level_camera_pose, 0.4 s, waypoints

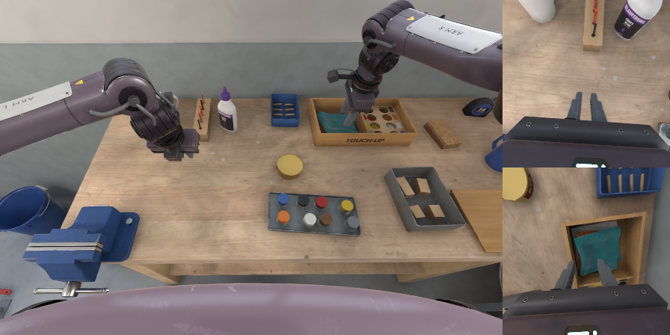R 298 500 527, 1 99 11, 3 -11 99, 43. L -182 503 382, 0 94 33, 100 0 -1, 16. Base. Head 0 56. Camera 609, 0 83 55, 100 0 0
R574625382501599511503489599043 L454626345500594533600500499016 B500500500 E500500

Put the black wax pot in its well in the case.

R557619346490597522541484590043
